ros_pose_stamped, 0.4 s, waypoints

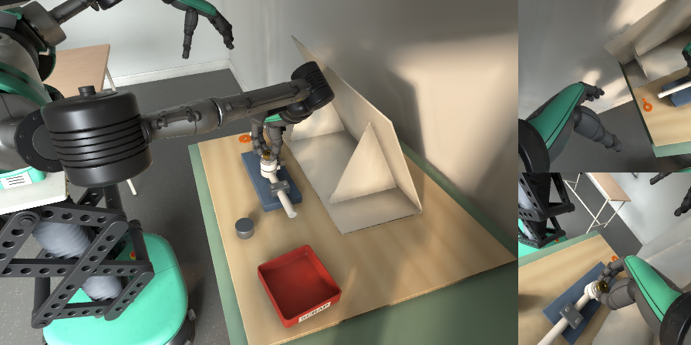R 519 -303 102, -1 0 -100, -18 98 0, 19, tips 14 31 124, 24 63 126, 7 67 126, -10 43 56, -22 42 51. L 496 -41 261, 0 0 -100, -100 0 0, 96, tips 15 12 123, 21 -106 124, 4 -106 125, -13 -107 122, -28 -104 102. Camera 268 -786 533, 31 67 -67, 89 -46 -5
right_pose: {position: {x: 0.5187, y: -0.3029, z: 0.1016}, orientation: {x: 0.090, y: -0.996, z: -0.001, w: 0.005}}
right_gripper: {position: 0.0188}
right_thumb: {thumb_x: 0.0145, thumb_y: 0.0315, thumb_z: 0.1238}
right_index: {index_x: 0.0244, index_y: 0.0634, index_z: 0.1255}
right_middle: {middle_x: 0.0066, middle_y: 0.0672, middle_z: 0.1259}
right_ring: {ring_x: -0.0103, ring_y: 0.0430, ring_z: 0.0562}
right_little: {little_x: -0.0219, little_y: 0.0418, little_z: 0.0506}
left_pose: {position: {x: 0.4955, y: -0.0407, z: 0.2610}, orientation: {x: 0.708, y: -0.707, z: -0.001, w: 0.000}}
left_gripper: {position: 0.0960}
left_thumb: {thumb_x: 0.0151, thumb_y: 0.0120, thumb_z: 0.1231}
left_index: {index_x: 0.0211, index_y: -0.1057, index_z: 0.1242}
left_middle: {middle_x: 0.0040, middle_y: -0.1062, middle_z: 0.1253}
left_ring: {ring_x: -0.0125, ring_y: -0.1069, ring_z: 0.1216}
left_little: {little_x: -0.0281, little_y: -0.1044, little_z: 0.1022}

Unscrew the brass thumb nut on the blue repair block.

right_pose: {position: {x: 0.5191, y: -0.3030, z: 0.1018}, orientation: {x: -0.056, y: -0.998, z: -0.002, w: 0.002}}
right_gripper: {position: 0.0264}
right_thumb: {thumb_x: 0.0144, thumb_y: 0.0261, thumb_z: 0.1238}
right_index: {index_x: 0.0240, index_y: 0.0676, index_z: 0.1244}
right_middle: {middle_x: 0.0070, middle_y: 0.0710, middle_z: 0.1251}
right_ring: {ring_x: -0.0106, ring_y: 0.0425, ring_z: 0.0558}
right_little: {little_x: -0.0216, little_y: 0.0418, little_z: 0.0505}
left_pose: {position: {x: 0.4955, y: -0.0410, z: 0.2611}, orientation: {x: 0.708, y: -0.707, z: -0.001, w: 0.000}}
